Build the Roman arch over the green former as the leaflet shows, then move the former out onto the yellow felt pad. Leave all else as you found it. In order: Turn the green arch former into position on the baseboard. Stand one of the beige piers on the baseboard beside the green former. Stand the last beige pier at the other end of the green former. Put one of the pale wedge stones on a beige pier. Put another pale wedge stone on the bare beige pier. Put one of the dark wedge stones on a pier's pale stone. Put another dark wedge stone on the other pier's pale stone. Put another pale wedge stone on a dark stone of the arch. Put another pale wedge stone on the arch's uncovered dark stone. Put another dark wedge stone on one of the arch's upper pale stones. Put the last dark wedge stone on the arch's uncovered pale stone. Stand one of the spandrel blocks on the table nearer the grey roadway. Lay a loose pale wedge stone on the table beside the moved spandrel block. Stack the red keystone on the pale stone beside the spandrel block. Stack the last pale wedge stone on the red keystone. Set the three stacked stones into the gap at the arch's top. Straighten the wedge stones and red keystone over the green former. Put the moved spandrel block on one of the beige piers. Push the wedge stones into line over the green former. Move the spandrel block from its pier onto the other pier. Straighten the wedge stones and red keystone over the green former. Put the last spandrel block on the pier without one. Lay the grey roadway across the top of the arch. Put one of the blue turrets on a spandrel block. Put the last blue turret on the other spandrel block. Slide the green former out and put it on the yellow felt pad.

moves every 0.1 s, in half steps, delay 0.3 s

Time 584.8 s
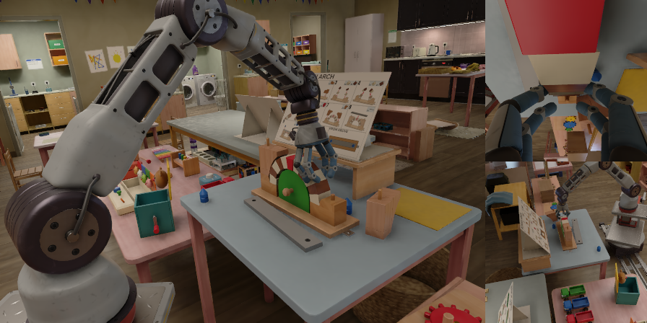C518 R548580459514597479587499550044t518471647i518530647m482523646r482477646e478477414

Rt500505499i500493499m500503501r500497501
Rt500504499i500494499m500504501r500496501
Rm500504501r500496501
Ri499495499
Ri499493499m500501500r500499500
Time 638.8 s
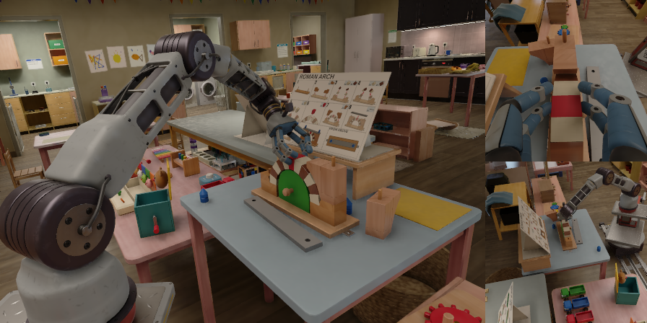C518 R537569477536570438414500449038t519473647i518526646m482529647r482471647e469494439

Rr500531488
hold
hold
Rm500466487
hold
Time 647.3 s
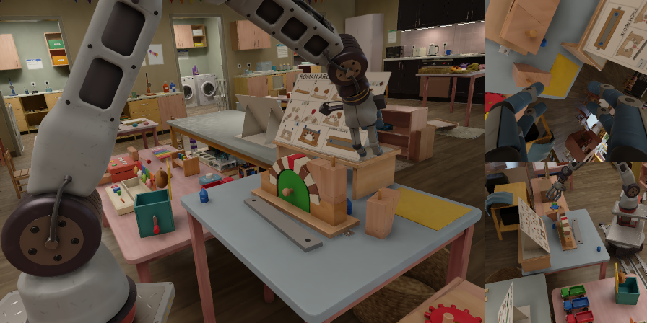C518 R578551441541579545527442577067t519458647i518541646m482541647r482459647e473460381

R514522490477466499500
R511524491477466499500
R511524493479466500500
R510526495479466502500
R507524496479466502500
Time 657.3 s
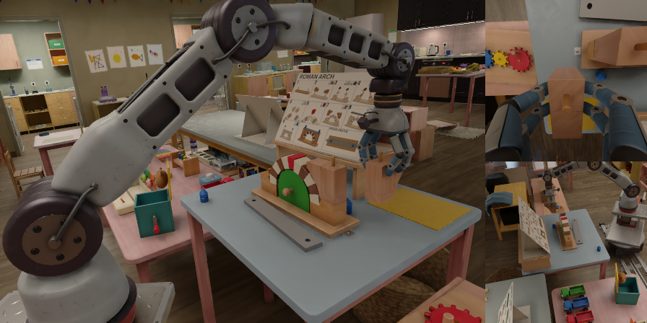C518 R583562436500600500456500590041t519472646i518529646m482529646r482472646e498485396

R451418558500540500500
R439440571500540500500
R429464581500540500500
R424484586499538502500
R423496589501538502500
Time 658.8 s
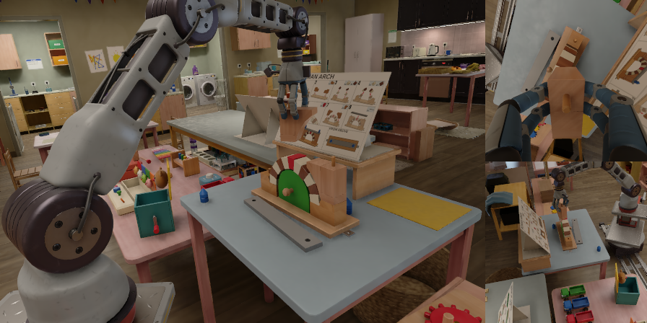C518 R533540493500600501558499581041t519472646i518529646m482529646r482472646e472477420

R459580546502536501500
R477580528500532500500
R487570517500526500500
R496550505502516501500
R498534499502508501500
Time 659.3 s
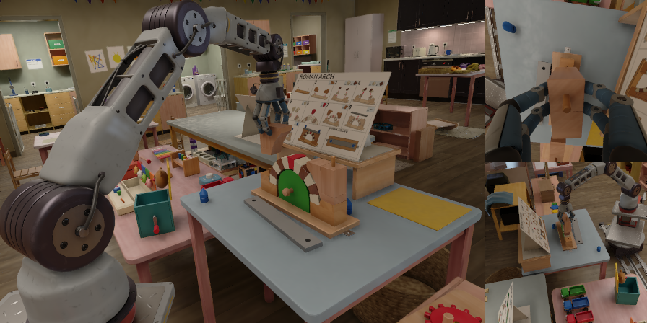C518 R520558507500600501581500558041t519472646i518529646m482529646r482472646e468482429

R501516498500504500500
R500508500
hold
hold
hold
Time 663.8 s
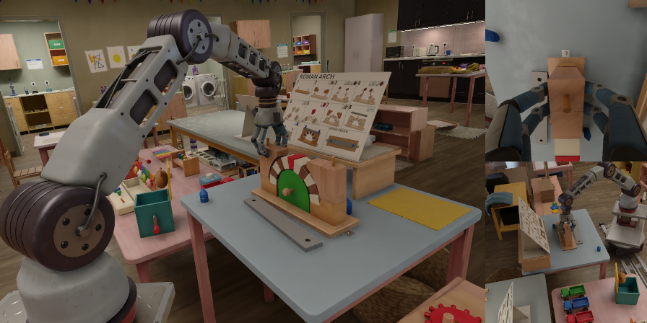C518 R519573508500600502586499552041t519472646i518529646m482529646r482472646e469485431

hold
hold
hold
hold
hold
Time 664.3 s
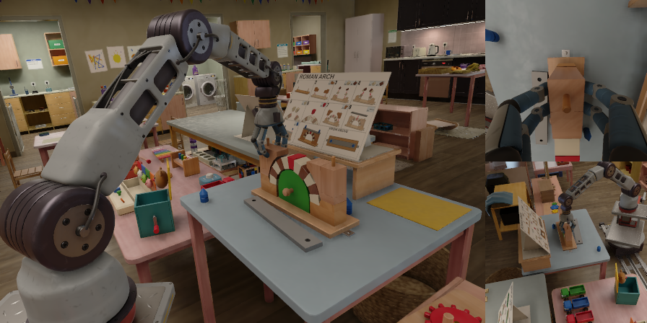C518 R519573508500600502586499552041t519472646i518529646m482529646r482472646e469485431

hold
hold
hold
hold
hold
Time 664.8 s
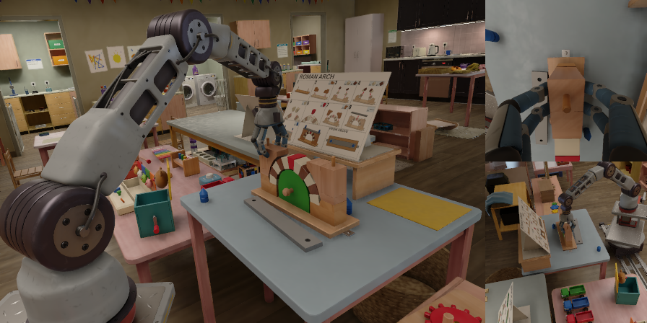C518 R519573508500600502586499552041t519472646i518529646m482529646r482472646e469485431

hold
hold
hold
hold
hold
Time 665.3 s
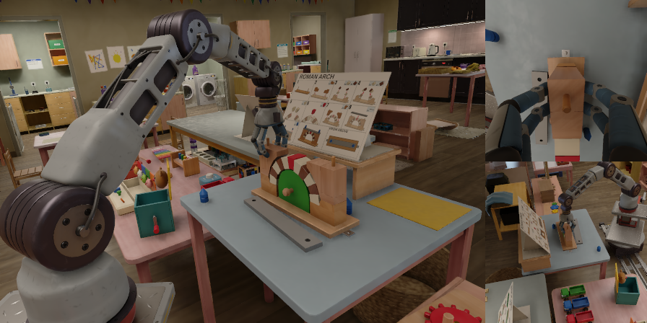C518 R519573508500600502586499552041t519472646i518529646m482529646r482472646e469485431

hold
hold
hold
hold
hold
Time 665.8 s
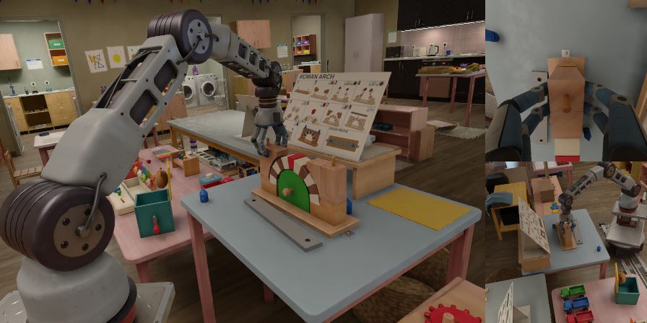C518 R519573508500600502586499552041t519472646i518529646m482529646r482472646e469485431

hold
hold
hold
Rt499527490i501460482
hold
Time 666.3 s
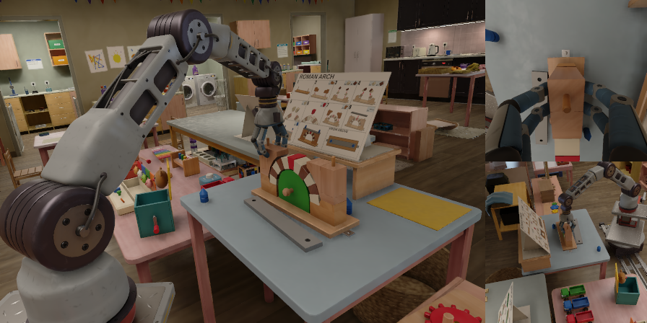C518 R519573508500600502586499552041t519472646i518529646m482529646r482472646e469485431

hold
hold
hold
hold
hold
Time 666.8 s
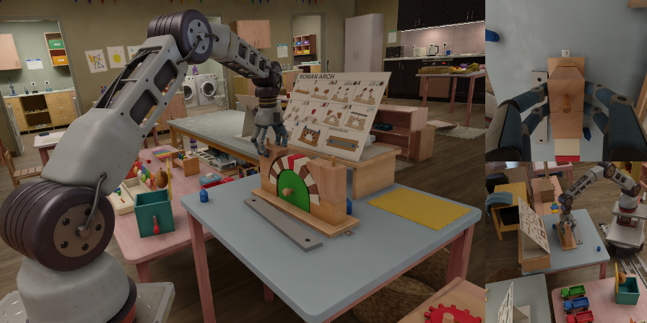C518 R519573508500600502586499552041t518472646i518529646m482529646r482472646e469485431

hold
hold
hold
hold
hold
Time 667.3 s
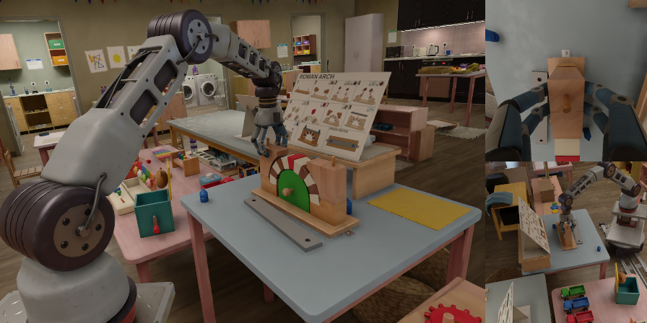C518 R519573508500600502586499552041t518472646i518529646m482529646r482472646e469485431

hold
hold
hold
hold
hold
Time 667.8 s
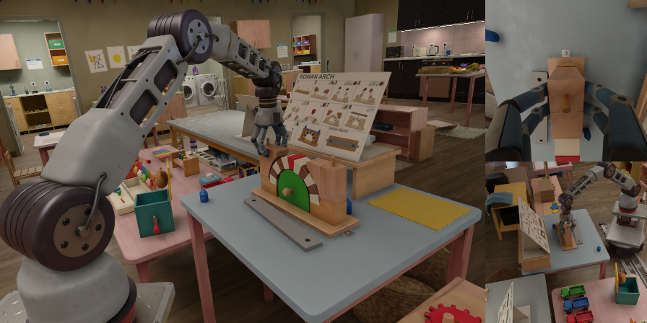C518 R519573508500600502586499552041t518472646i518529646m482529646r482472646e469485431

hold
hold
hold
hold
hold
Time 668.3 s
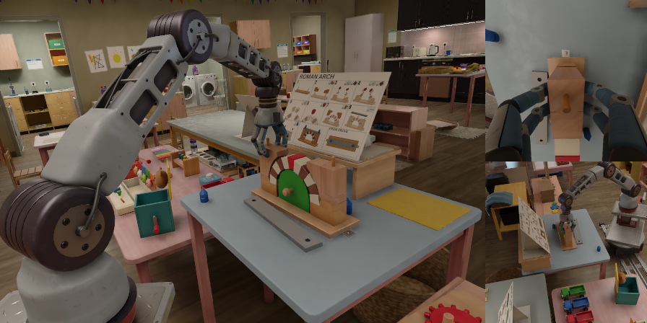C518 R519573508500600502586499552041t518472646i518529646m482529646r482472646e469485431

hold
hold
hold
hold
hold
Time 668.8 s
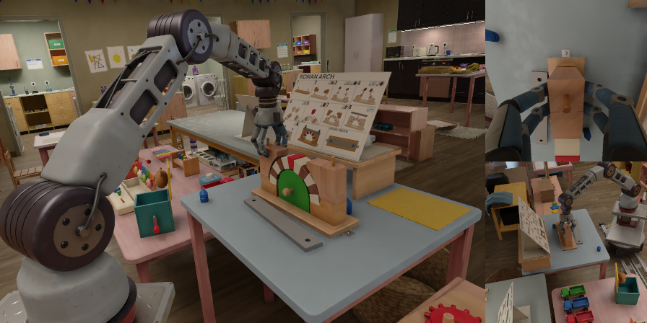C518 R519573508500600502586499552041t518472646i518529646m482529646r482472646e469485431

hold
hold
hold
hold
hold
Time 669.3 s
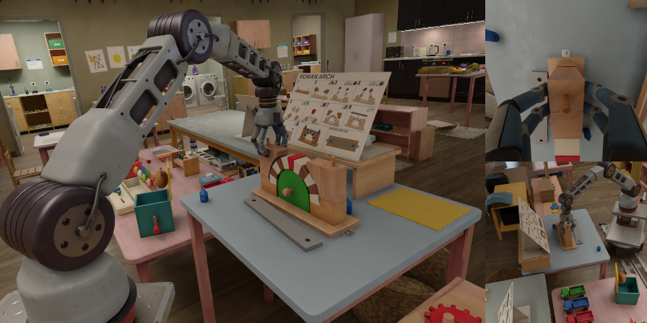C518 R519573508500600502586499552041t518472646i518529646m482529646r482472646e469485431

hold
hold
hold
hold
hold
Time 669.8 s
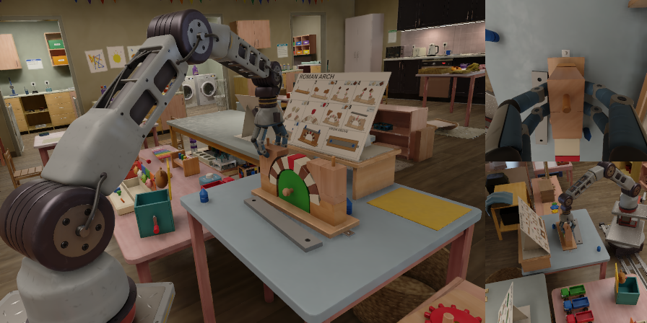C518 R519573508500600502586499552041t518472646i518529646m482529646r482472646e469485431

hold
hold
R500500500t500521494i500469488m500469489r500530489
Rt500507499i500489498m500489498r500511498
Rt500499500i500500501m500500501r500500501
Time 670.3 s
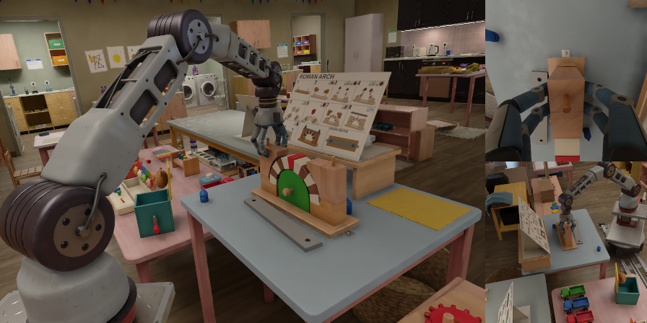C518 R519573508500600502586499552041t518472646i518529646m482529646r482472646e469485431

Ri500501500m500501500r500499500
Rt500500499
Rt500500499i500500499m500500499r500500499
Rt500498500i500502500m500502500r500498500
Rt500494500i500507500m500507500r500493500
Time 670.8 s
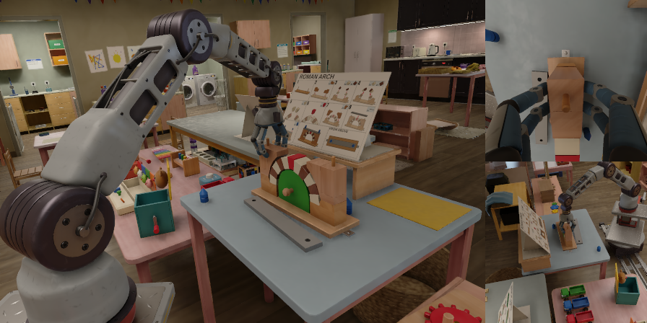C518 R519573508500600502586499552046t518469646i518531646m482531647r482469647e469485431

Rt500490500i500510500m500510500r500490500
R500496500t500489500i500512500m500511500r500489500
R501478498i500508500
R500456492i500504500
R504442466500502500500
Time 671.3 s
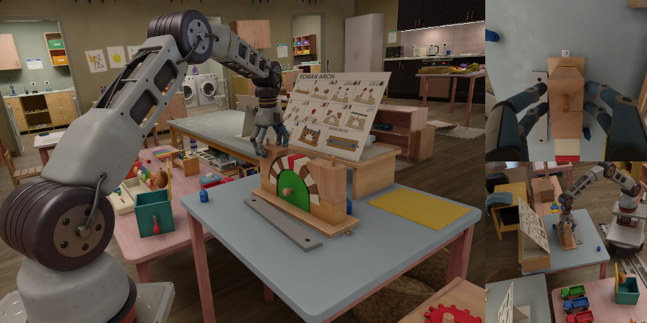C518 R519573508500600502586499552065t518460646i518540646m482540647r482460647e469485431

R507440437
R508450412500504500500
R507466400500504500500
R510480392
R508488390498502499500
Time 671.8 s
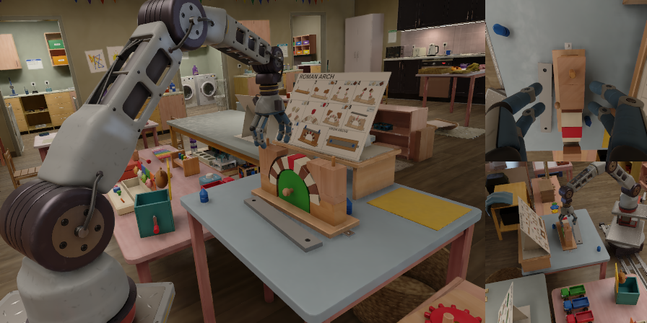C518 R520559494500600502587499550072t518456646i518544646m482544647r482456647e466475421

R508496390498504499500
R510502390
R510514390499504502500
R509528396
R508552406498504499500
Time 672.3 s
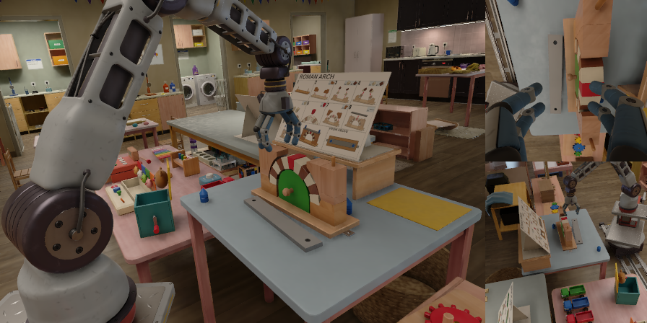C518 R523558468500600502588499548072t518456646i518544646m482544647r482456647e462462403

R507572421
R505588441498504499500
R503598461
R502602480
R500598492500502500500
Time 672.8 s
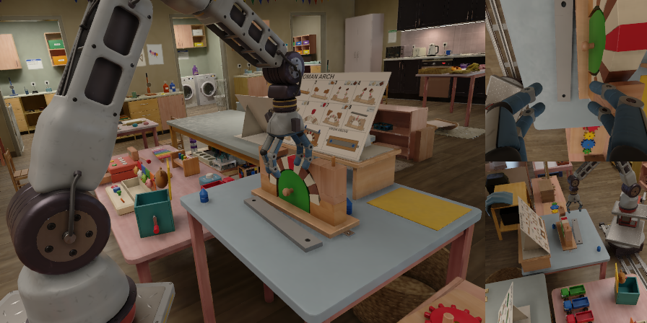C518 R525572446500600502589499545072t518456646i518544646m482544647r482456647e463459395

R501586498500504500500
R500570500
R500550500
R500534500
R500518500
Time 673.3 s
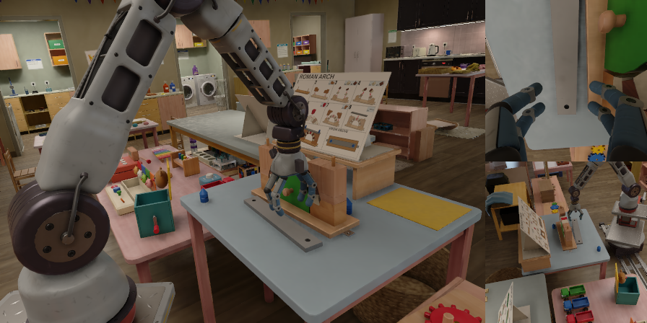C518 R526597443500600501590500543072t518456646i518544646m482544647r482456647e473466401

R500508500
hold
hold
hold
hold
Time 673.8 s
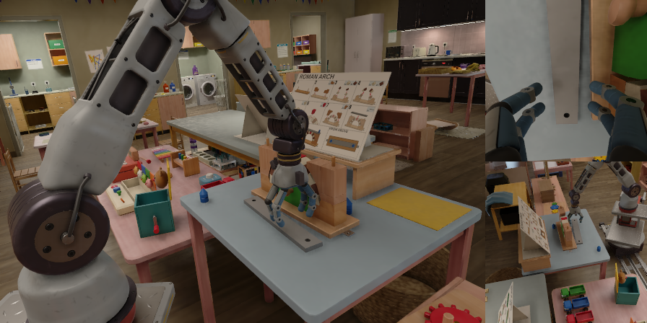C518 R526600443500600501590499543072t518456646i518544646m482544647r482456647e475468403

hold
hold
hold
hold
hold
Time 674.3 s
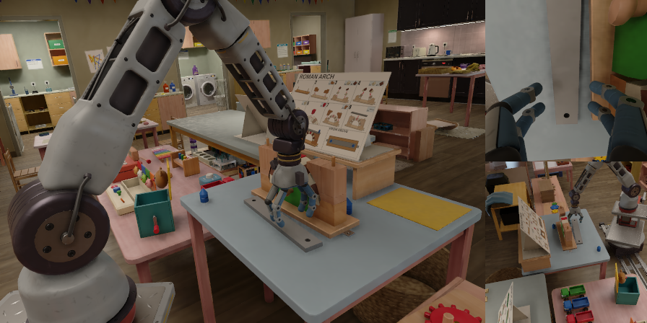C518 R526600443500600501590499543072t518456646i518544646m482544647r482456647e475468403

hold
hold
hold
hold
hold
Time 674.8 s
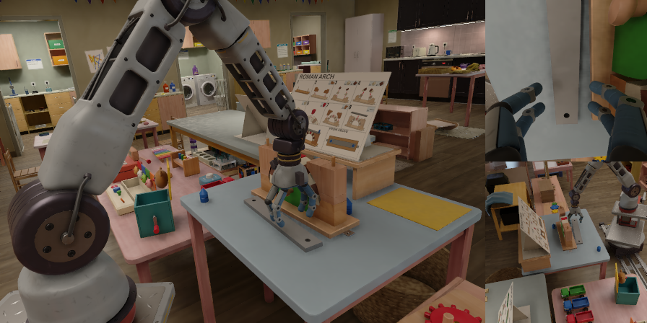C518 R526600443500600501590499543072t518456646i518544646m482544647r482456647e475468403

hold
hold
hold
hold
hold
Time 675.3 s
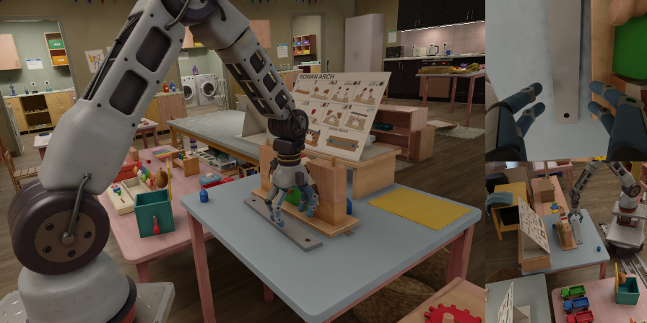C518 R526600443500600501590499543072t518456646i518544646m482544647r482456647e475468403

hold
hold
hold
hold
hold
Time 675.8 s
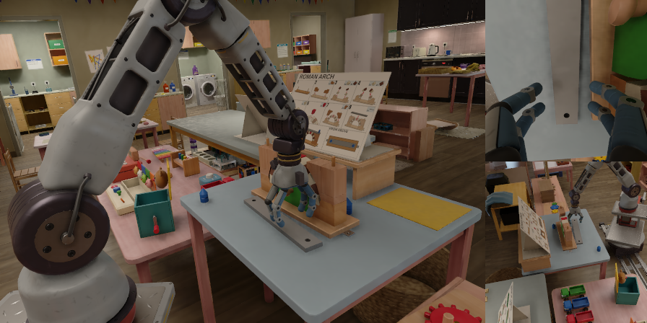C518 R526600443500600501590499543072t518456646i518544646m482544647r482456647e475468403

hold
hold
R500514500t500503500i500497500m500497500r500503500
R500526500t500505500i500495500m500495500r500505500
R500536500t500505500i500495500m500495500r500505500
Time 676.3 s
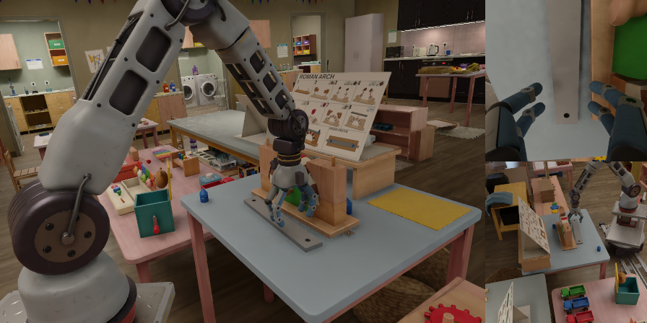C518 R526600443500600501590499543072t518456646i518544646m482544647r482456647e475468403

R500534500t500505500i500495500m500495500r500505500
R500530500t500505500i500495500m500495500r500505500
R498522499t500505500i500495500m500495500r500505500
R500514500t500504500i500495500m500495500r500505500
R500510500t500504500i500495500m500495500r500505500
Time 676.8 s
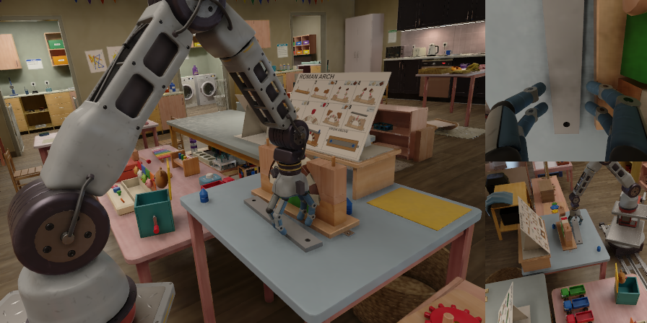C518 R526608443500600501590500543059t518463646i518538646m482537647r482463647e479472405

Rt500504500i500495500m500495500r500505500
R500502500t500501500i500499500m500498500r500501500
Rt500511498i500484496m500483496r500516496
Rt500522493i500468489m500468489r500532489
R500502500t500529490i500459484m500459483r500541483
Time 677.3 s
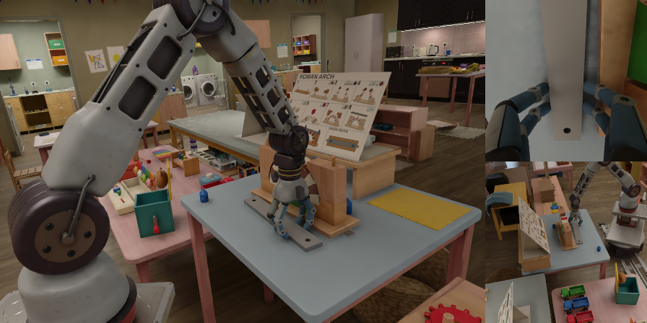C518 R526610443500600501590499543050t518467646i518533646m482533647r482467647e480473406

R500498500i500460484
R500478500
R500454500
R500422500498498499500
R502398501
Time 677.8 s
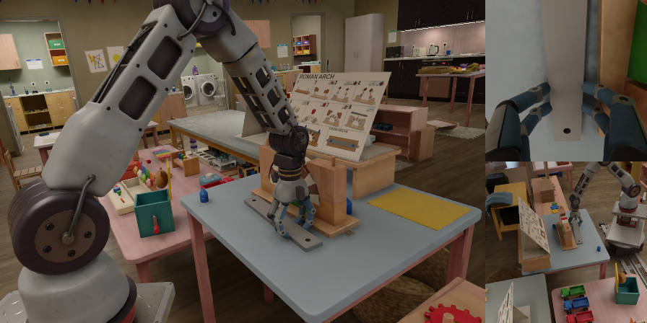C518 R526609443500600501590500543046t518469646i518531646m482531646r482469646e479473406

R503384503500496500500
R506382506502496501500
R511382512502496501500
R519384518500496500500
R532392531499494502500
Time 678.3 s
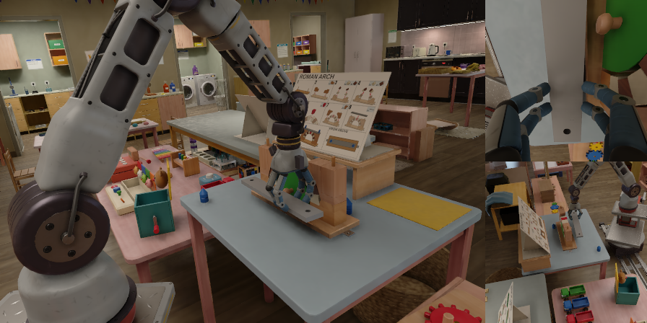C518 R526584444501600501589499545046t518469646i518531646m482531646r482469646e468462398

R544402542
R557420553502496501500
R564438559502496501500
R562464558500496500500
R552486549500496500500
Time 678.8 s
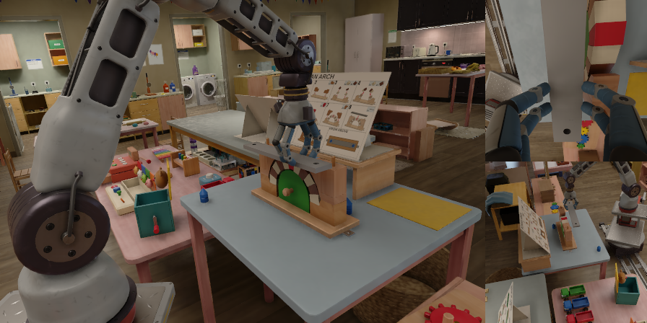C518 R535557452500600501587499549046t518469646i518531646m482531646r482469646e466461397

R532506531
R515518513
R505516506
R501510502
hold
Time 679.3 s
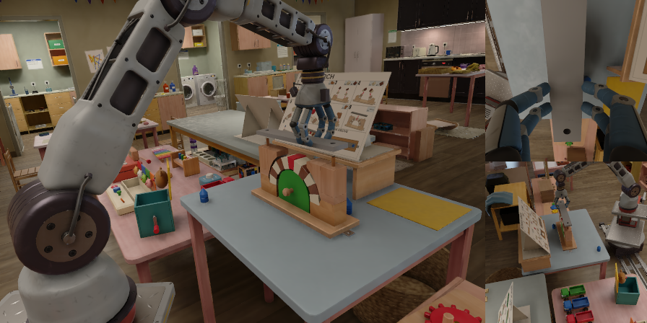C518 R546554463500600500586500551046t518469646i518531646m482531646r482469646e475469404

hold
R500498500502500501500
hold
hold
hold
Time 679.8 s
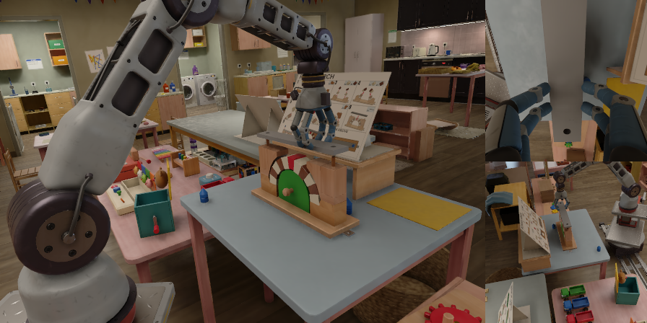C518 R546556463500600501586500551046t518469646i518531646m482531646r482469646e475469405

hold
hold
hold
hold
hold
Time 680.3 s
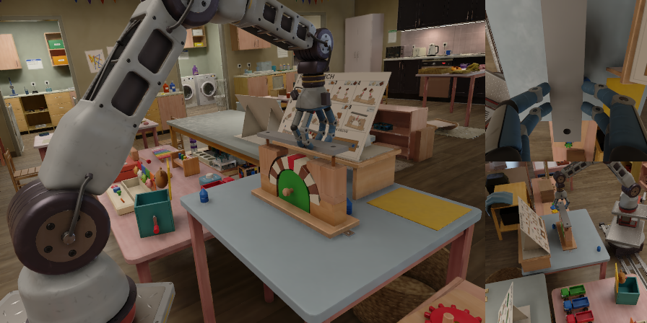C518 R546556463500600501586499551046t518469646i518531646m482531646r482469646e475469404

hold
hold
R501508498504500501500
R501516498
R501520498503500503500
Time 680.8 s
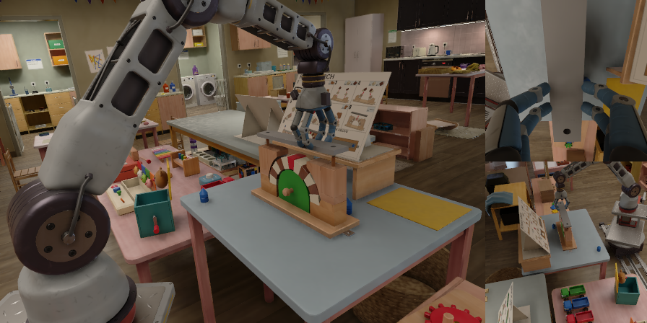C518 R546555463500600501586499551046t518469646i518531646m482531646r482469646e475469404

R498522499
R500528500
R500532500
R500528500
R498520499
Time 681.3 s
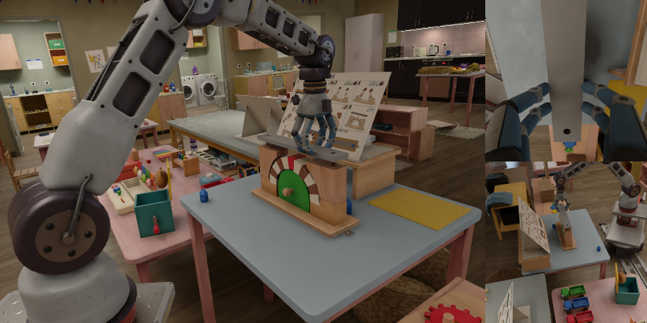C518 R546561463499600503586500551046t518469646i518531646m482531646r482469646e477470405

R500510500
hold
hold
hold
hold
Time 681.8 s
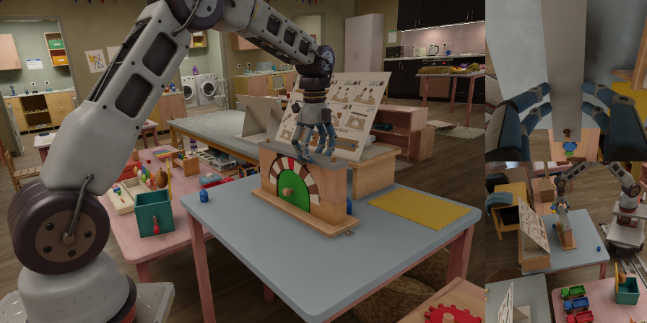C518 R546565463499600503586500551046t518469646i518531646m482531646r482469646e477471405

hold
hold
hold
hold
hold
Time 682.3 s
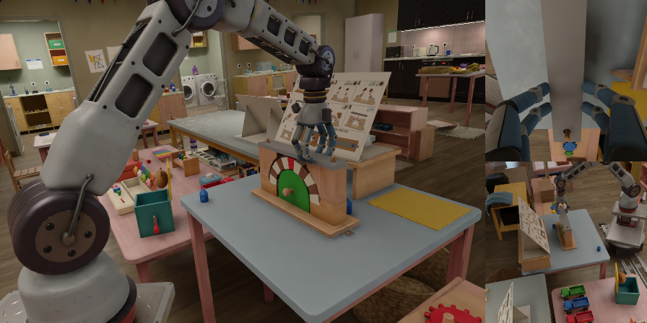C518 R546565463499600503586500551046t518469646i518531646m482531646r482469646e477471405

hold
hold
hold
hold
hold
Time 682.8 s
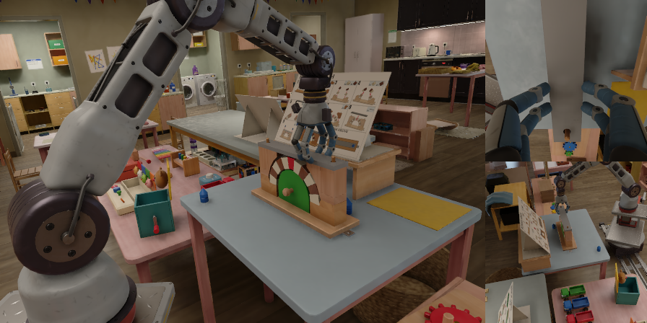C518 R546565463499600503586500551046t518469646i518531646m482531646r482469646e477471405

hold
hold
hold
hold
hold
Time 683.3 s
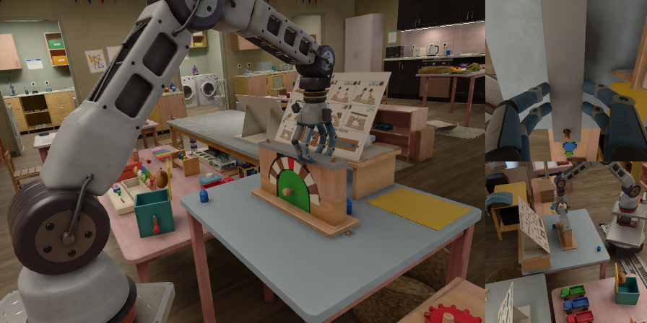C518 R546565463499600503586500551046t518469646i518531646m482531646r482469646e477471405

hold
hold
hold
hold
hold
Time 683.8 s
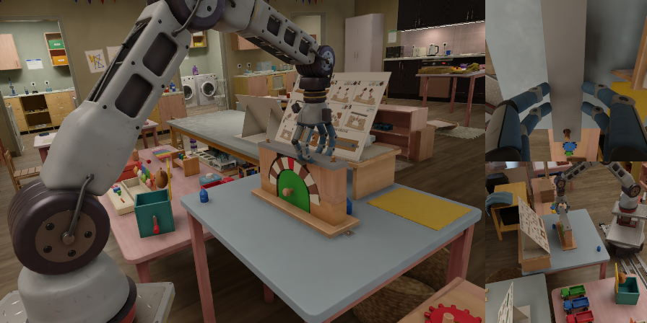C518 R546565463499600503586500551046t518469646i518531646m482531646r482469646e477471405

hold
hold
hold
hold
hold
